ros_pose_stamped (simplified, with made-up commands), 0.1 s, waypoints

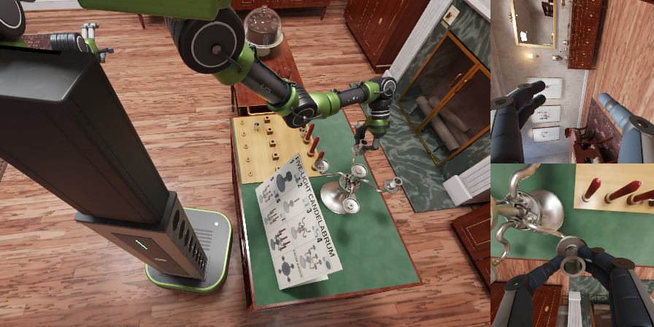R 309 -759 1018, -2 1 -100, 92 40 -1, 20, tips 0 -20 143, 12 16 145, -12 17 146. L 502 325 1232, 95 24 -18, -17 -4 -98, 80, tips 0 49 146, 12 -48 147, -12 -48 147. Base. Camera -347 -345 1817, 53 5 -85, 12 -99 2
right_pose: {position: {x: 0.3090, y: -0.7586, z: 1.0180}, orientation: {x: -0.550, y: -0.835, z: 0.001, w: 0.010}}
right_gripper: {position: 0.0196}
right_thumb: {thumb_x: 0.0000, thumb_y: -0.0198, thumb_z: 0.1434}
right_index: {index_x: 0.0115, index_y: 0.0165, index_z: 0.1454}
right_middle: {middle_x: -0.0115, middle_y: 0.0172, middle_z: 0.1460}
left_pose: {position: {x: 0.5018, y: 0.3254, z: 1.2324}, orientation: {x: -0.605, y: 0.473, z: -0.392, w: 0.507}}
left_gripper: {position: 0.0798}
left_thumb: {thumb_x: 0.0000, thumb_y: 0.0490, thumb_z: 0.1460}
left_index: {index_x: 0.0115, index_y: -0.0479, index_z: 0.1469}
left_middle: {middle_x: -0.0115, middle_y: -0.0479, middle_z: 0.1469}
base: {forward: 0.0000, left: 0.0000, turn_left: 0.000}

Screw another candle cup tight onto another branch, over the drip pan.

right_pose: {position: {x: 0.3072, y: -0.7585, z: 1.0190}, orientation: {x: -0.714, y: -0.700, z: 0.008, w: 0.012}}
right_gripper: {position: 0.0050}
right_thumb: {thumb_x: 0.0000, thumb_y: -0.0021, thumb_z: 0.1364}
right_index: {index_x: 0.0115, index_y: 0.0036, index_z: 0.1413}
right_middle: {middle_x: -0.0115, middle_y: 0.0013, middle_z: 0.1399}
left_pose: {position: {x: 0.5016, y: 0.3249, z: 1.2327}, orientation: {x: -0.606, y: 0.476, z: -0.387, w: 0.506}}
left_gripper: {position: 0.0799}
left_thumb: {thumb_x: 0.0000, thumb_y: 0.0492, thumb_z: 0.1460}
left_index: {index_x: 0.0115, index_y: -0.0479, index_z: 0.1465}
left_middle: {middle_x: -0.0115, middle_y: -0.0479, middle_z: 0.1465}
base: {forward: -0.0002, left: 0.0000, turn_left: 0.000}
